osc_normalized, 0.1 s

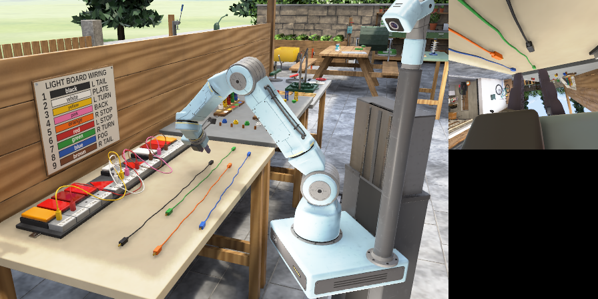R 336 -433 924, -46 -46 -76, 72 -70 -1, 22. Base. Camera 631 1047 1460, -23 -91 -33, -97 24 0

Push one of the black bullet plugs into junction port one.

[-0.010, -0.010, -0.055, -0.045, 0.043, 0.068, 0.39, 0.000, 0.000, 0.000]
